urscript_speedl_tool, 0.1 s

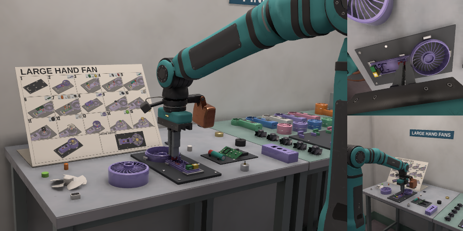R 8 330 1101, 0 100 0, -53 0 85, 5. Camera 373, 0 20 98, 100 -2 0

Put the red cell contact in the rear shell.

speedl(in_tool([0.000, 0.000, 0.006, 0.00, 0.00, 0.00]), a=5)
rq_move(255)
